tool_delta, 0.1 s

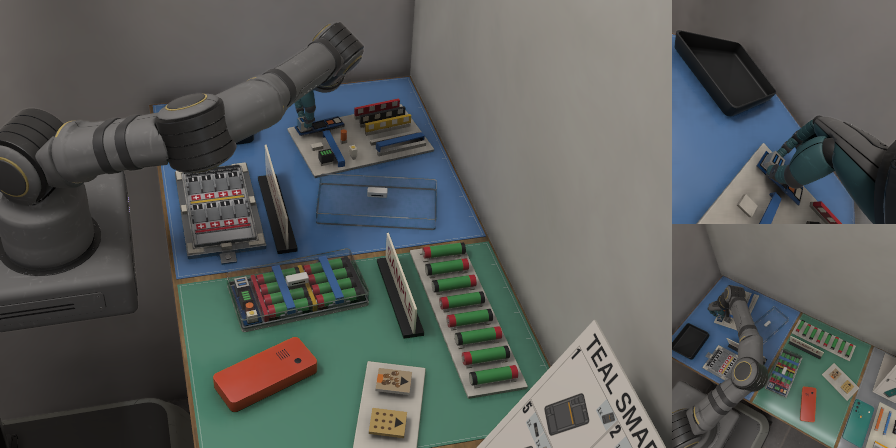R -44 1006 1424, 0 100 -1, -39 1 92, 6, tips 13 26 104, 13 52 105, 5 37 55. Base. Camera 1043, 1 66 75, 100 -1 0

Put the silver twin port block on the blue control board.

R501500503500500500494t500503499i500497499m500501499 B500500500
